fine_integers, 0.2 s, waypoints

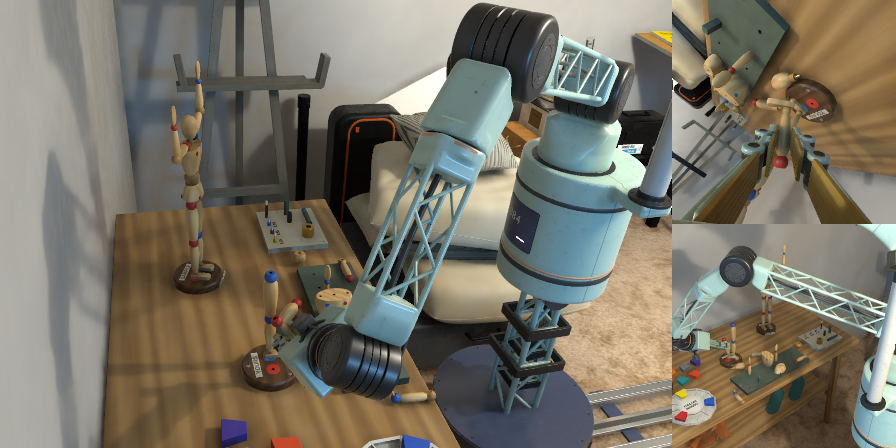R 794 286 134, 9 -83 -55, 83 37 -42, 21. Camera 1000 1130 889, -27 -82 -50, -96 28 7
79407,28613,13447,10718,21345,-10776,2132

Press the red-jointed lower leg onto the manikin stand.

80134,27992,13148,11988,19859,-10436,0
